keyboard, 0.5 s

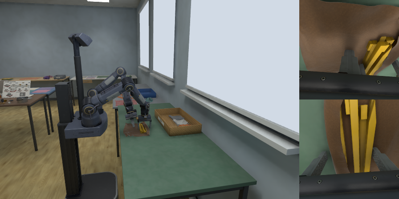R -48 668 1557, -2 99 10, -98 0 -20, 96. L -151 671 1600, 26 89 -38, 96 -20 19, 0. Base. Camera 688, 0 25 97, 100 0 0

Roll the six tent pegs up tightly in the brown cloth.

R> d6 f1 w1
